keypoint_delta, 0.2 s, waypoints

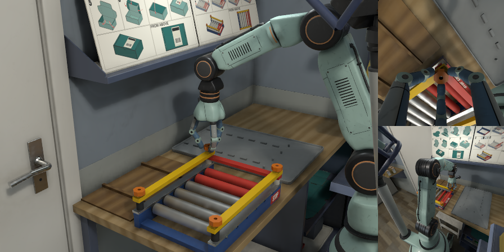R 57 563 1260, -1 100 1, 96 1 -27, 32, tips 0 -23 147, 21 12 147, -21 12 146. Base. Camera 1527, 0 37 93, 100 1 0

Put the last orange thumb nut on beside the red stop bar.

R499500500496500478508500522t500498500i501501500m499500500 B500500500
